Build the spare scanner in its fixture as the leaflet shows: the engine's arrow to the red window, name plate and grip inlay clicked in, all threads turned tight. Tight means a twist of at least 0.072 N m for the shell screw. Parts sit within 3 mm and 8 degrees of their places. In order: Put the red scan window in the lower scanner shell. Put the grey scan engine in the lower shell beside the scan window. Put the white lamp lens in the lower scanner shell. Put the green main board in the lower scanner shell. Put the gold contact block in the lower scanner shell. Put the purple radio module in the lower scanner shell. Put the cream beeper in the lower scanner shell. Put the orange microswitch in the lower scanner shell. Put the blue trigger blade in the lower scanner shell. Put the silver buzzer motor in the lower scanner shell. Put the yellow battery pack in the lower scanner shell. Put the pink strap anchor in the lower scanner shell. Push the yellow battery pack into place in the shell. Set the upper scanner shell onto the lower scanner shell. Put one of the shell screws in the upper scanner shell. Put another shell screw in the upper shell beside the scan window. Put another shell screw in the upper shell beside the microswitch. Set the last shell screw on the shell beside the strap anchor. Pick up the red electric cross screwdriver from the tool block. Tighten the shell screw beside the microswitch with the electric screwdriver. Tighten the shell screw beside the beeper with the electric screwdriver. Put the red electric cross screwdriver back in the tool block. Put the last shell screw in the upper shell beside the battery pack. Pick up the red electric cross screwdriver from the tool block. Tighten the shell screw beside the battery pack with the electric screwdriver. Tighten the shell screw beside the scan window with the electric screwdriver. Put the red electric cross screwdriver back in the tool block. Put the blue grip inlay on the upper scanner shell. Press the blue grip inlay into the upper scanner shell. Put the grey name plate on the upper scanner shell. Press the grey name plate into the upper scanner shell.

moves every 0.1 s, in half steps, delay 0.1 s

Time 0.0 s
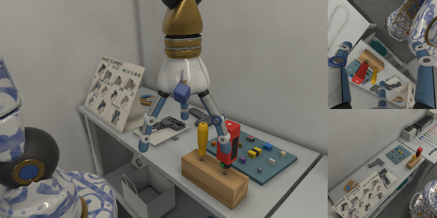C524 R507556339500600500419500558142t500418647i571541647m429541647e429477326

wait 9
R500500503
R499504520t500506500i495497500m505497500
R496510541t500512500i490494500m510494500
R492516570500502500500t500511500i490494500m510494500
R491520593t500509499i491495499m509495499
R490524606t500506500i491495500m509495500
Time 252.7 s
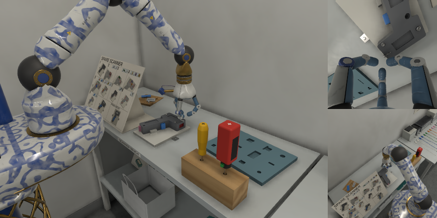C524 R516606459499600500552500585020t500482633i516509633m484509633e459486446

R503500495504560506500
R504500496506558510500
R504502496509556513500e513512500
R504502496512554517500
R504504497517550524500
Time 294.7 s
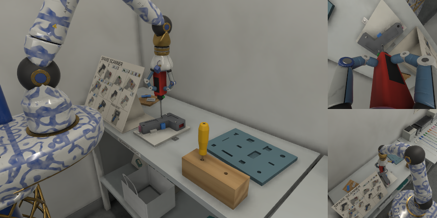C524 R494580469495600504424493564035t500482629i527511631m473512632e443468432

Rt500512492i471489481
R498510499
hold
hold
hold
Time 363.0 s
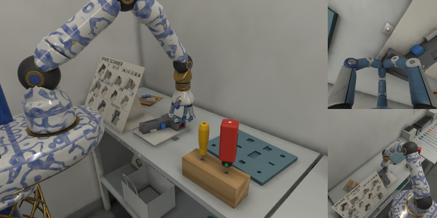C524 R515613460500600500435500576007t500488632i510506632m490505632e471490427

Rt500494500m494503500
Rt500496501i504502500m496503500
Rt500498501i503502501
Rt500499501
Ri502501501
Ri502501501
hold
Ri502501501
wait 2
R500496500500502500500i502502501
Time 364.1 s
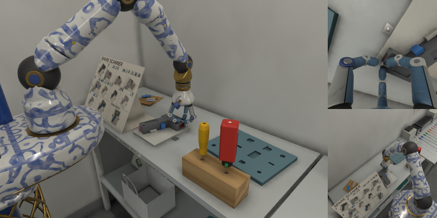C524 R515613460500600500435500576019t500482633i515509632m485509632e471490427

R500490500499506502500
R502482501500510504500i501501501
R502474501498516508500i499499500
R503472499496526512500
R503472499496536516500
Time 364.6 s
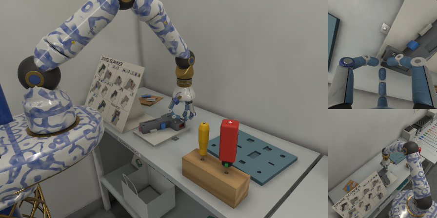C524 R515608460494600499446497584020t500482633i516509633m485509632e470489427

R504478497496542521500e508510506
R506486496496548521500e512518508
R506494496496552522500e519526503
R505498494495552524500
R508502493495552524500
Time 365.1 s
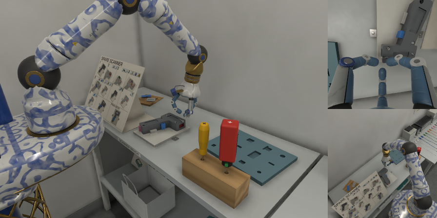C524 R516604459477597502484495599020t500482633i516509633m485509632e473493428

R508504493495554524500
R509502491497552523500
R509500491497550523500
R507500490497548523500
R507502490499546524500
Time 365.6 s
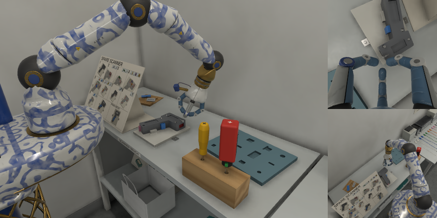C524 R517605457459590515538502592020t500482633i516509633m485509632e480503425

R509502491501546525500
R508502493500544527500
R505504494502544528500
R503506495504542529500
R500510496505542531500
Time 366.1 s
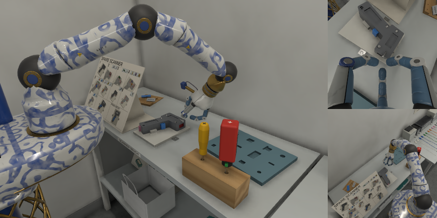C524 R519605456449579533568514572020t500482633i516509633m485509632e484510420

R498512499506542532500
R496514503506540532500
R495516502506540532500
R495516502506534528500
R495512502507526521500
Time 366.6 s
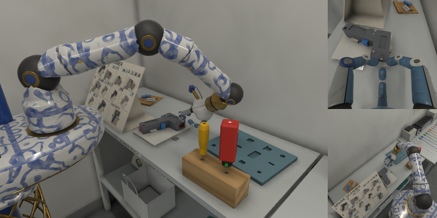C524 R518609457445561557584535543020t500482633i516509633m485509632e488520412

R496508503504518515500
R497504501502512510500
hold
R500500500
hold
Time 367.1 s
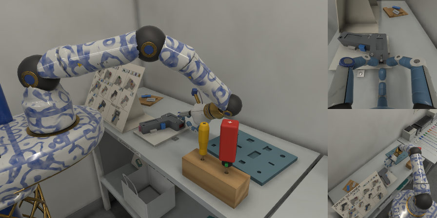C524 R517610458447554566584542533020t500482633i516509633m485509632e489523408

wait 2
R489512508t500501499i498499499m501499500
R479524519t500503498i495497497m504498498
R479522519t500501500i499499499m500499500
R487512512t500502499i497498498m503498498
R495504506t500500501i501501501m499500501
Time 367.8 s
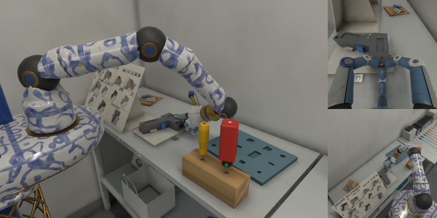C524 R514614461447554566584542533014t500484632i513507631m487508631e489524409

hold
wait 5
R499502502
hold
hold
hold
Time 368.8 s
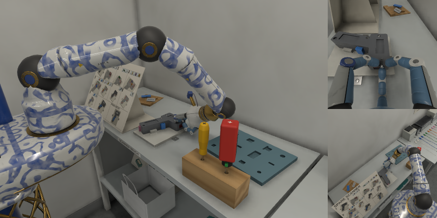C524 R513614462447554566584542533016t500484632i514508632m486508632e489524409

Rt500505500i496498500m504498500
hold
hold
Rt500499500i499500500m502499499
R498504499t500502499i497498498m505497497
Rt500504498i495497497m508496495
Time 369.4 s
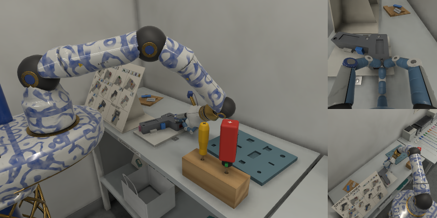C524 R513614462447554566584542533011t500487632i511506632m487507634e489524410

hold
Rm507496495
hold
Rm507496495
hold
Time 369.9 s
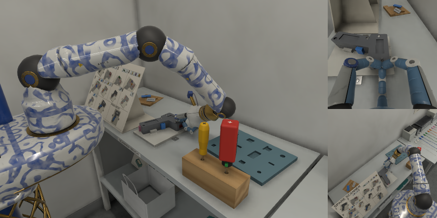C524 R513614461447554566584542533005t500491630i508504629m488507634e489524409

hold
R500502500
R500500500
R501498498
R501496498
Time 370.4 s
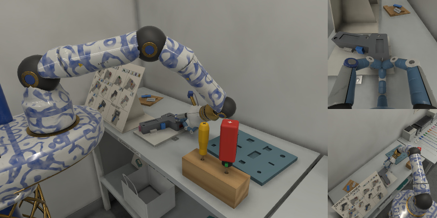C524 R513614461447554566584542533003t500491630i507504630m491505631e489524409

R502494501m502498499
R503492499t500501500i499500500m501499500
R501492498
R501490498
R501490498t500502499i499499500
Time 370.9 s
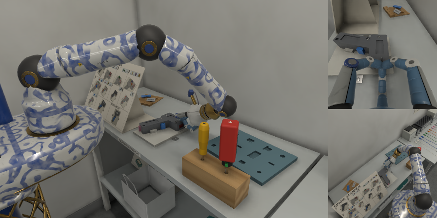C524 R514612461447554566584542533001t500491631i507504630m493504631e489522409

R501490498
R501492498
Rm502499499
hold
hold
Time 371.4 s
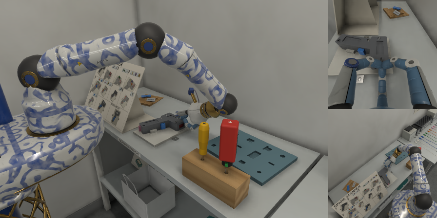C524 R514610461447554566584542533001t500491631i507504631m493504631e488521409

hold
R500500500498500499500
R500498500496500496500
R501496498491500491500
R501496498486500488500
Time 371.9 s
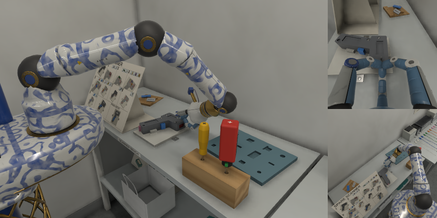C524 R514610460449558564586540532001t500491631i507504631m493504631e488519410

R501492498482498487500
R501490498478498482500
R501490498476500481500
R501492498476500481500
R501492498476498481500
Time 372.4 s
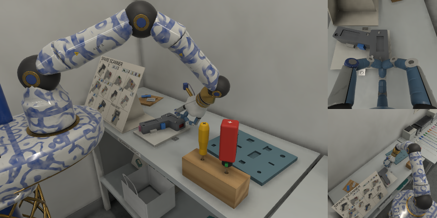C524 R515609459458575552591533526001t500491631i507504631m493505631e484508415

R501494498475498479500
R500494500475500479500t500503499i497499499m503498498
R498496499476500481500t500503498i497499498
R498496499476500481500i498499499
R498498499474498480500t500502499m502498499
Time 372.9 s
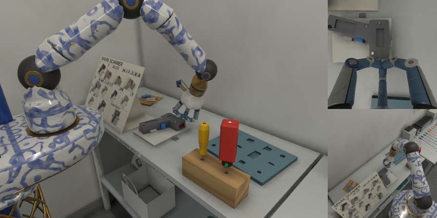C524 R516608458473591533596521520001t500491632i507504631m493505631e476496423

R497498501474498480500i499499500
R499498502474500480500t500501499i500500501m501498499
R499500502476500481500
R497500501476500481500m500499499
R497500501479498483500m500499500
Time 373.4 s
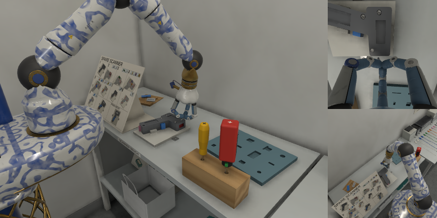C524 R516608458491599511598507518001t500491632i507503631m493505632e467488435

R499500502484498487500t500501500
R500500500488500492500
R500500500492500494500
hold
R500500500
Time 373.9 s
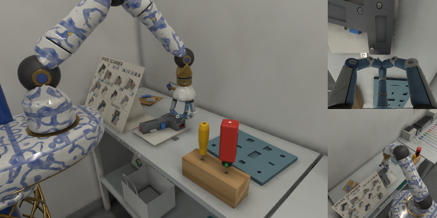C524 R516607457500600500598500518001t500491632i507504632m492505632e462487443

hold
hold
hold
R498498499500498500500i500501500
R497498496500492500500
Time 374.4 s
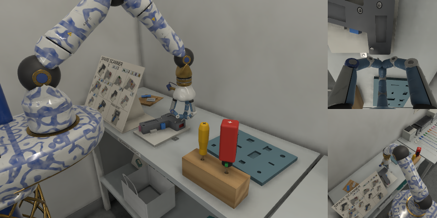C524 R516608457500600500598500518002t500491632i507504632m492505632e461487443

R494498495502486501500
R489498490502480501500
R485496486502470501500m500499500
R482494487502462501500
R483494485502460501500
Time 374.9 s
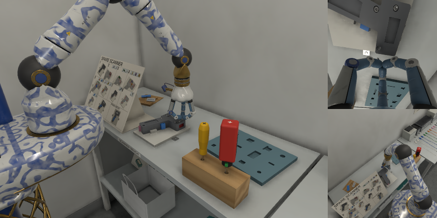C524 R513607455500600501593500538002t500491632i507505632m492505633e461484440

R481496484502462501500
R479496485502462501500
R478494487502460501500
R477496488504460502500
R477496488504462500500
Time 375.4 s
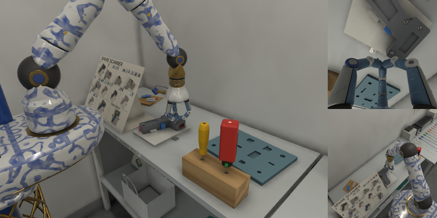C524 R508606451498600503572499569002t500491632i507505632m492505633e460481434

R474496489504462500500
R473496491505460503500
R473498491505462503500
R470498492508462502500
R470498494509462500500
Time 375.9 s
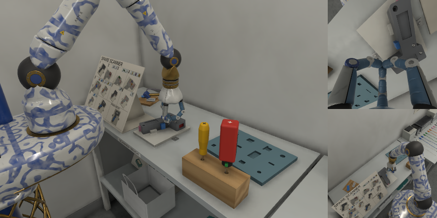C524 R500605449496600506542496591002t500491632i507505632m492505633e459477426

R469498496509462500500
R468498497509462500500
R469498500511462501500
R469498500511462501500
R468500502512462499500
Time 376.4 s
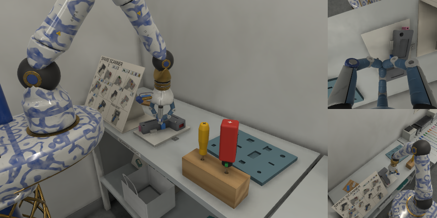C524 R491605449492599513507487599002t500491632i507505632m492505633e458475418

R469500505514464498500
R470500505514464498500
R470502507514464498500
R469502509517464497500
R470502510518466496500
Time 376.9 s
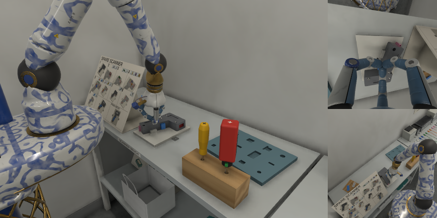C524 R482605450488597522472475593002t500491632i507505632m492505633e458475409

R472502511518466496500
R471502513517464497500
R471502513517466497500
R476502513515472496500
R482500509511478496500
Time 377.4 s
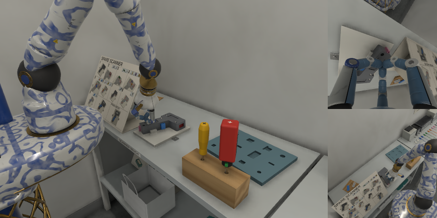C524 R474606454482593533441463572002t500491632i507505632m492505633e462479397

R488500505507486499500
R492502503504492500500
R496502503503496499500
R499500502
hold
